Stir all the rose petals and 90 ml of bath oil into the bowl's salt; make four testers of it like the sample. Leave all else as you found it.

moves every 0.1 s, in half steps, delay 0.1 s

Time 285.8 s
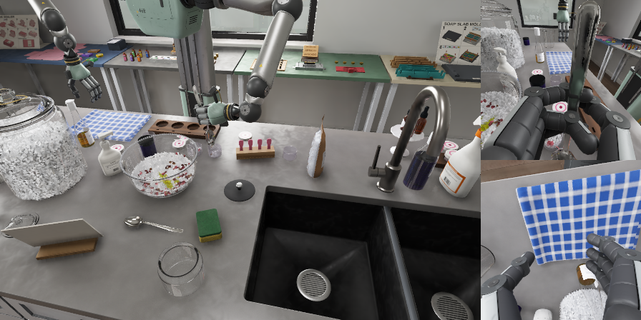C537 R324629549500600500597500474078t500450645i523546647m500546647r477547647e279525599 L454621488411524540542503591000t500524639i523525614m500521580r477528608e537540515

L500476504
L500458504
L501440503
L499418502
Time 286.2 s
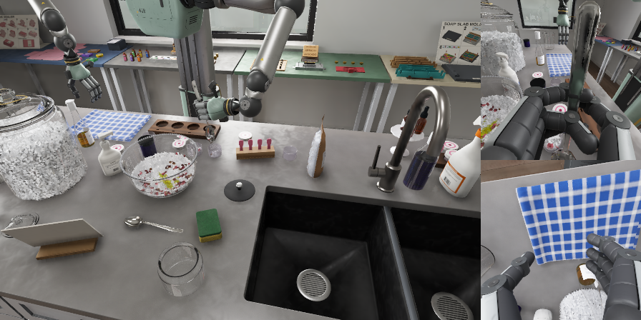C537 R324629549500600500597500474078t500450645i523546647m500546647r477547647e279525599 L454612488411524540541503591000t500524639i523525614m500521580r477528608e540537519

L497402501500498500500
L491402492
L479418481501498498500e507500511
L456452456501498498500
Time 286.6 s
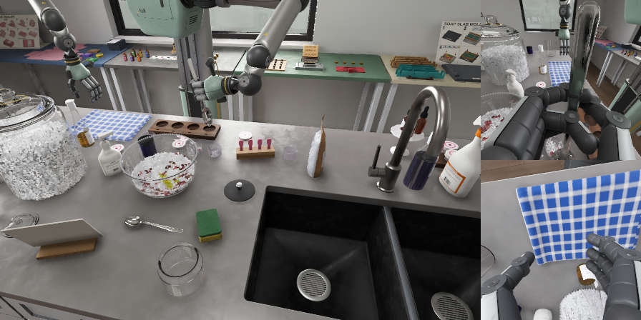C537 R324629550500600500597500474078t500450645i523546647m500546647r477547647e279526599 L452593485411524538540503592000t500524639i523525614m500521580r477528608e544534527

L434480431498496499500
L423496422500496500500
L423496422500494500500
L423494422
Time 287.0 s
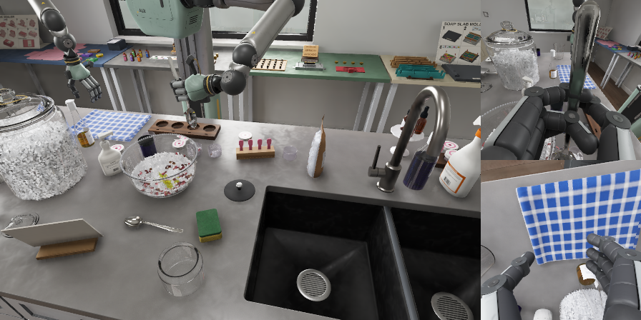C537 R324629549500600500597500474078t500450645i523546647m500546647r477547647e279526599 L437590468410524536538502593000t500524639i523525614m500521580r477528608e535535512

L426498429498494499500e440506432
L425526449e437512442
L425554466499496502500e432526442
L425574477499496502500e433544452
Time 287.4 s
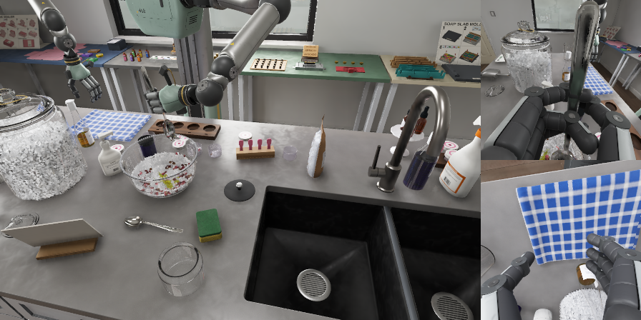C537 R324629550500600500597500474078t500450645i523546647m500546647r477547647e279525599 L421595456409525534536503593000t500524639i523525614m500521580r477528608e521538499

L426578480e428548456
L427580483498496499500e425554461
L433578484
L456578495499496497500
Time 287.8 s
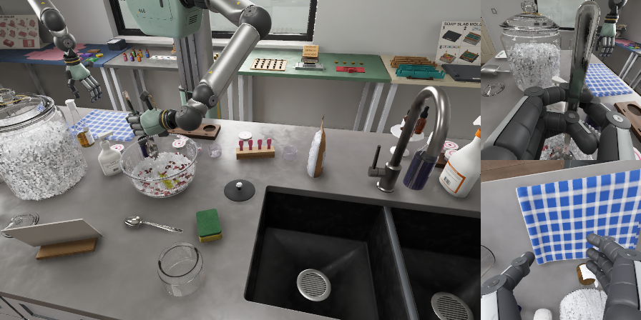C537 R323629549500600500597500474078t500450645i523546647m500546647r477547647e278525599 L405613450409525533535503594000t500524639i523525614m500521580r477528608e506549490

L484574504497498494500
L505564503493498489500
L512550500490500482500
L519536495486500473500
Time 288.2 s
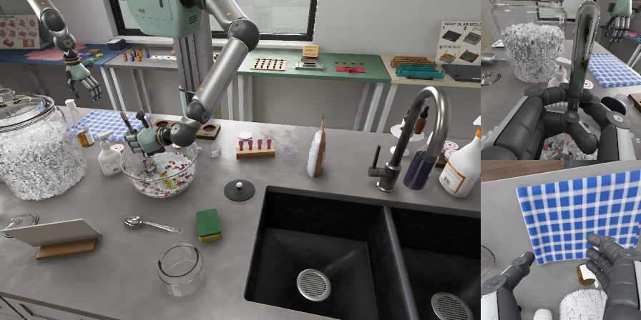C537 R324629550500600500597500474078t500450645i523546647m500546647r477547647e278525599 L404627450411534531534504594000t500524639i523525614m500521580r477528608e500554489

L520528493482500467500
L520526493482500467500
L516528496482500464500
L516530496482500464500
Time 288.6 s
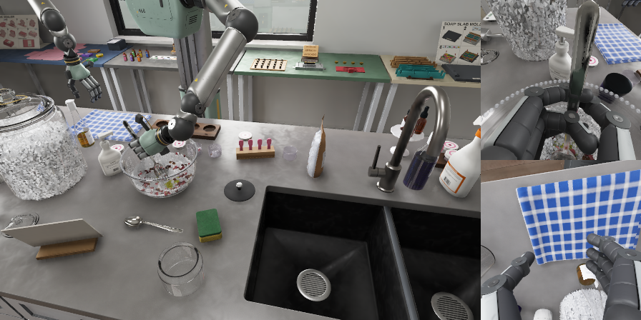C537 R323629549500600500597500474078t500450645i523546647m500546647r477547647e278525599 L408635448422558525535508593000t500524639i523525614m500521580r477528608e499544486

L516530496481502466500
L517532494482502467500
L518532492482500467500e474488489
L521526492483500465500e475490492
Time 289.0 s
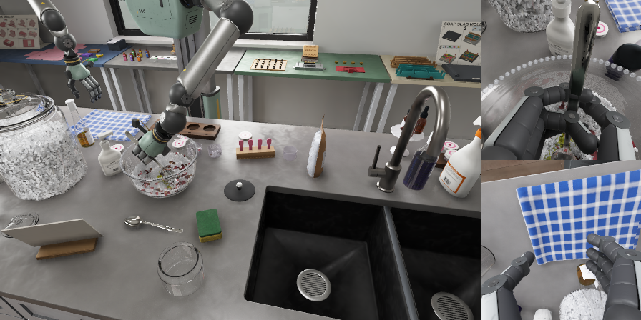C537 R323629549500600500597500474078t500450645i523546647m500546647r477547647e278525599 L412643446439578516538511592000t500524639i523525614m500521580r477528608e495539484

L523518493483500465500e474492489
L520504493481502466500e475482492
L516490496481502466500e473478491
L509478496482500467500e463470488
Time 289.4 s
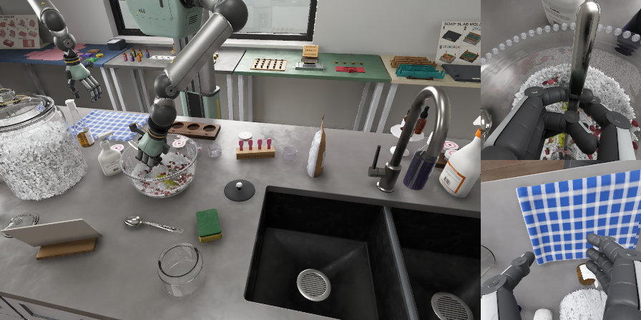C537 R324629549500600500597500474078t500450645i523546647m500546647r477547647e278525599 L416645444461592505541512590000t500524639i523525614m500521580r477528608e491536483

L503468499482500467500e454460487
L495460504482500467500
L487450511482500467500e443468490
L470432520485500470500e442472492
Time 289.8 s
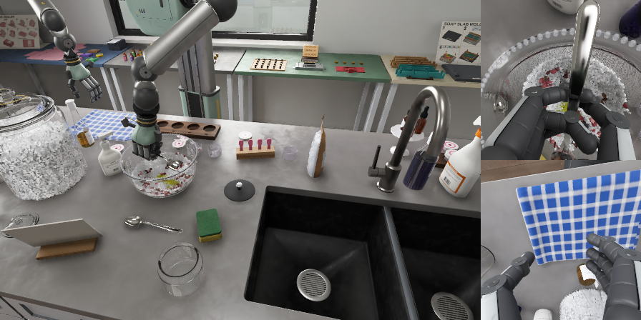C537 R323629549500600500597500474078t500450645i523546647m500546647r477547647e278525599 L416637444485599493544513589000t500524639i523525614m500521580r477528608e482527481

L459420534488504477500e440462495
L460440565491512483500e450462499
L465468591493522489500e461474500
L468486606497526494500
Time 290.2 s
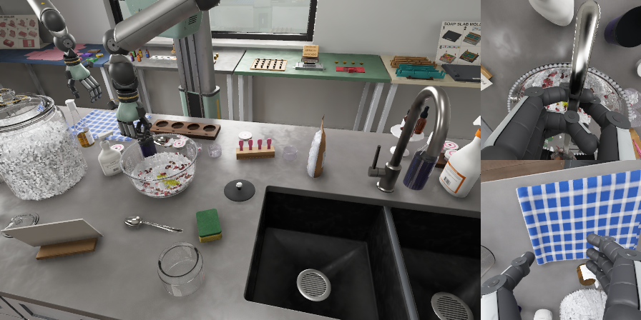C537 R323629550500600500597500474078t500450645i523546647m500546647r477547647e278526599 L407625457497599486553513583000t500524639i523525614m500521580r477528608e473520480

L470494607499526497500
L472500607500528500500
L473500605500528500500e463498499
L472498607501528498500e453494501
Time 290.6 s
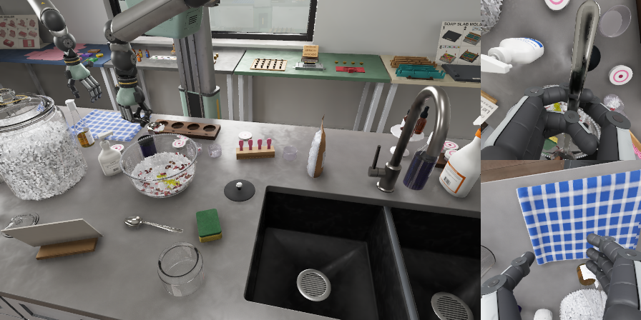C537 R323629549500600500597500474078t500450645i523546647m500546647r477547647e278525599 L400625480495599486570513570000t500524639i523525614m500521580r477528608e467519480

L472498607502528501500e450498503
L474498608502528501500e447500504
L477496607500528500500e439502506
L479498608500530500500e432502509
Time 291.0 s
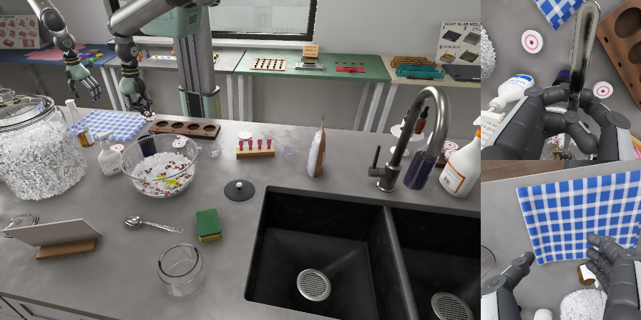C537 R323629550500600500597500474078t500450645i523546647m500546647r477547647e278525599 L394625503492599487583513554000t500524639i523525614m500521580r477528608e454519481

L480498606500530500500e427504513
L479498608500530500500e420504518
L480502606503532499500e414508528
L481516605503532499500
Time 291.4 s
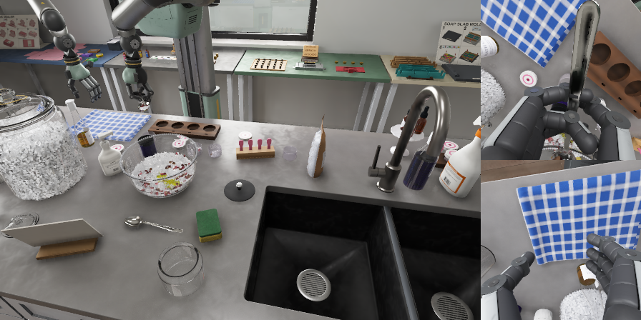C537 R323629550500600500597500474078t500450645i523546647m500546647r477547647e279525599 L389625527490599490594513533000t500524639i523525614m500521580r477528608e436520485

L485534598502530501500
L489564566505520503500
L496586530510508503500e497576498
L504592509512502503500e521576492
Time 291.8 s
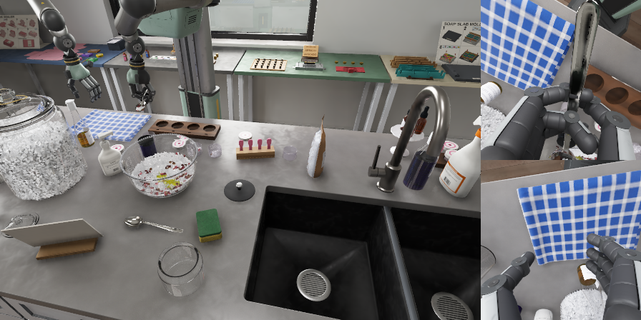C537 R323629550500600500597500474078t500450645i523546647m500546647r477547647e279526599 L385639542488599495597513519000t500524639i523525614m500521580r477528608e425532490

L506582501512500503500e533568487
L505558499
L503530502504500500500
L501510503
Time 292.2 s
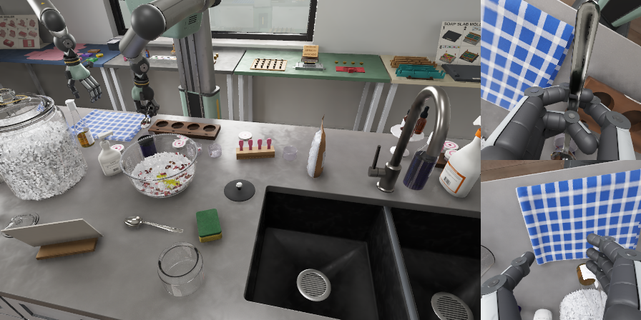C537 R323629549500600500597500474078t500450645i523546647m500546647r477547647e279525599 L386652541487599502597513519000t500524639i523525614m500521580r477528608e430543488

hold
hold
hold
L504498500499500502500
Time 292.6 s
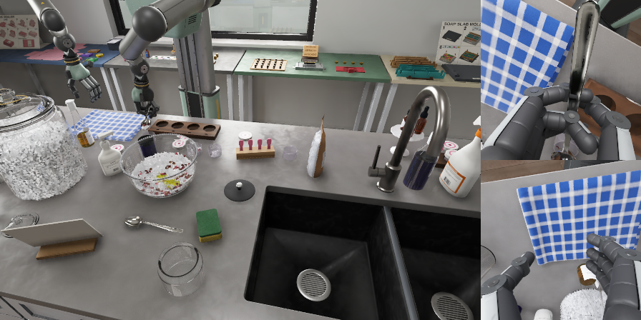C537 R323629550500600500597500474078t500450645i523546647m500546647r477547647e279525599 L386652542487599502597512519000t500524639i523525614m500521580r477528608e430543488

hold
hold
hold
L503496502504500500500
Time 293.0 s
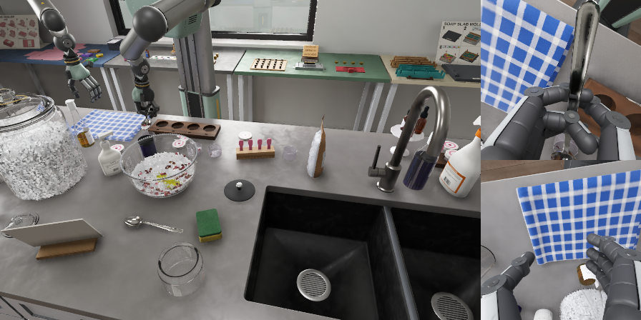C537 R323629550500600500597500474078t500450645i523546647m500546647r477547647e278525599 L386652542486599502597513519000t500524639i523525614m500521580r477528608e430543488

L503492502511500502500
L505486503520500502500
L508480502527500504500
L507476500534498506500
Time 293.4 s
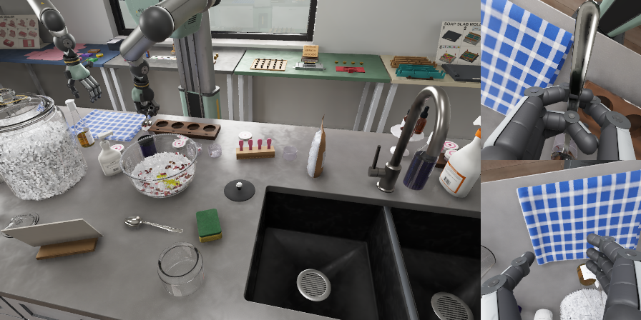C537 R323629550500600500597500474078t500450645i523546647m500546647r477547647e279525599 L386650542484597516597512521000t500524639i523525614m500521580r477528608e441543484

L506472497534500506500
L506470494535500507500e574492485
L503468490535500507500
L503466488535500507500
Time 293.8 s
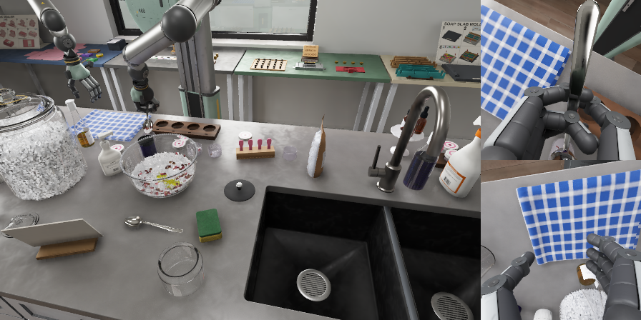C537 R323629550500600500597500474078t500450645i523546647m500546647r477547647e278525599 L387644542480590538596512524000t500524639i523525614m500521580r477528608e454542481

L504462486535500507500
L507464483535500504500
L507464481535500504500
L506466478535498507500
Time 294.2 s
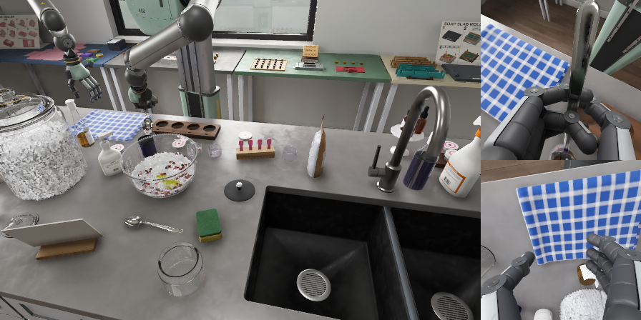C537 R323629550500600500597500474078t500450645i523546647m500546647r477547647e278525599 L387635538475574562596509527000t500524639i523525614m500521580r477528608e469542480

L507468476535498507500
L506468474535500507500
L506470474535500507500
L507472472536500505500
